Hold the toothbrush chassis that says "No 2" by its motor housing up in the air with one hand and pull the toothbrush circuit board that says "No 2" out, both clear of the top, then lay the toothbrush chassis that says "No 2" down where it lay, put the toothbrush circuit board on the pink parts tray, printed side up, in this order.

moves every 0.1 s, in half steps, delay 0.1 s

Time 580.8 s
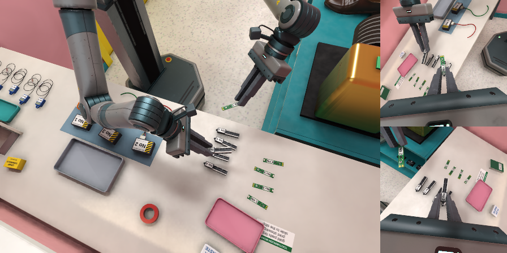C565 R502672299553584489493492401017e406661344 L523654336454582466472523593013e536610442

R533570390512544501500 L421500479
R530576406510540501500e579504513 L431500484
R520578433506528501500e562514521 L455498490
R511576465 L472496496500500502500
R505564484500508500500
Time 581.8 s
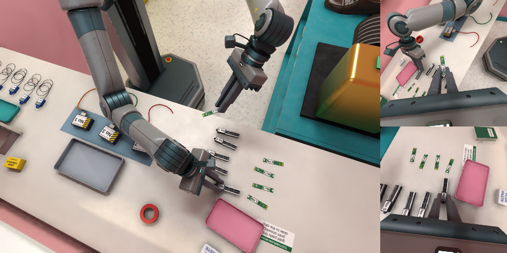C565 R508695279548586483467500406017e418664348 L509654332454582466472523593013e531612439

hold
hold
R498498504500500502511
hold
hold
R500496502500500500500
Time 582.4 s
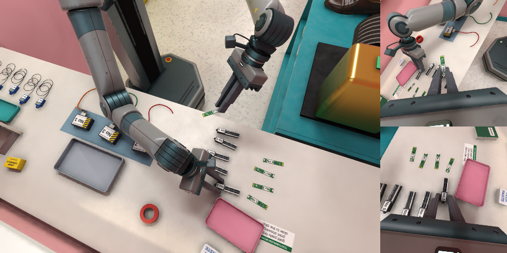C565 R507695279548586483467500406028e418664348 L509654332454582466472523593013e532612439

R500484502
R500464502
R495436512498496500500
R490412527496490500500
R478402552494480499500
R465404579490470499500e455496490
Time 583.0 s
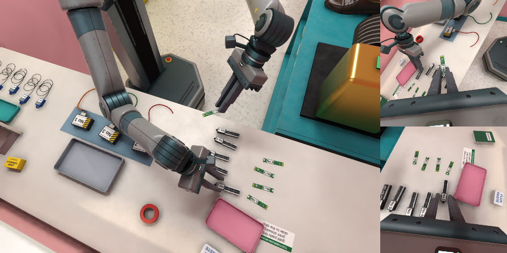C565 R507686281548586483469499405028e418662346 L509654332453582466472523593013e532612439

R456412599488464499500
R450418612486458499500
R448420618486456499500
R448420620486454501500
R448420620486454501500
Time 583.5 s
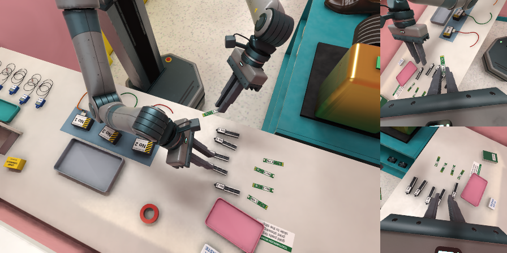C565 R499670299553584487492490401028e406663346 L509654332453582466472523593013e531612439

R448420618486454501500e438476477
R454422617486456501500e433462466
R466428616486458501500e434446452
R489444603490464499500e458446454
R516464578e493462465
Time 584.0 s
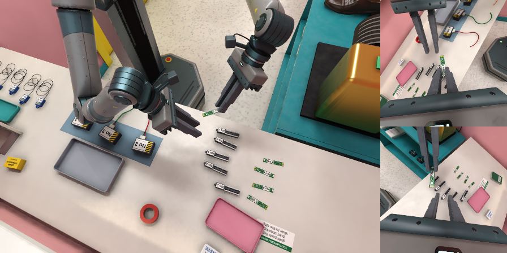C565 R491655321555583493520479404028e394657341 L509654332454582466472523593013e531612439

R528482551498486500500
hold
R513496513
hold
hold
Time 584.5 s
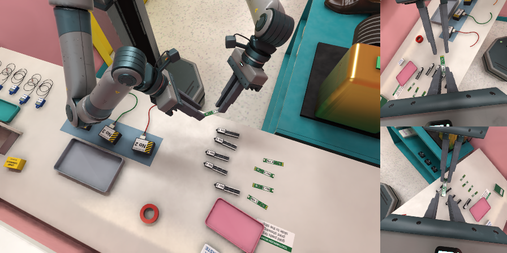C565 R494652328555583496528478407028e396654338 L509654332454582466472523593013e531612439

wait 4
R500498504
hold
hold
R514504505
R525510508
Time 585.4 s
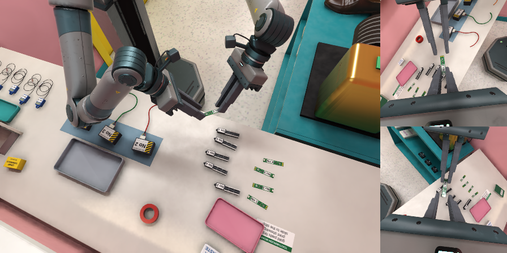C565 R495652329555583497528478407028e396654338 L509654332454582466472523593013e531612439

R535514509500500498500
R535514511
R525508508
hold
hold
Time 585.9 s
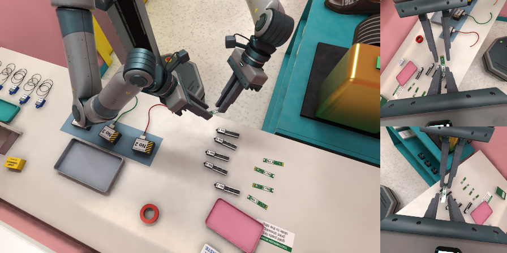C565 R500655330556583497528478406028e401656339 L509654332454582466472523593013e531612439

hold
R500498502500500500472
hold
hold
hold
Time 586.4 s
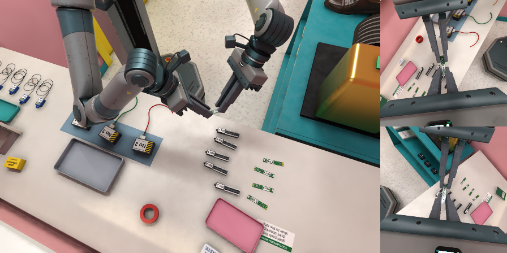C565 R501655330556583497528478406013e401656339 L509654332454582466472523593013e531612439

hold
hold
L500498504500500500515
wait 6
R500498504 L498496502
R488500499 L507494507
R471504492 L525488512
R460514469502506500500 L548482520500500498540
